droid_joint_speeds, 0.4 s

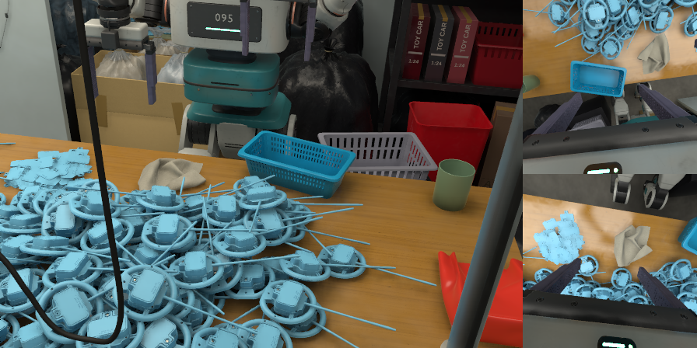R joints 119 32 -100 86 -66 97 -126, 482 -161 231, 0 0 -100, 0 100 0, 128. L joints 148 33 -117 91 136 -98 50, 403 178 337, 0 0 -100, 0 -100 0, 128. Torso joints 242. Camera 1611 334 749, -85 -13 -52, -17 99 3

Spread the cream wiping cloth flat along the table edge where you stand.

[-0.01, 0.02, 0.00, 0.06, 0.01, -0.07, 0.17, 0.22, 0.01, 0.08, -0.01, 0.13, -0.06, 0.08, 0.05, 0.22, 0.000]
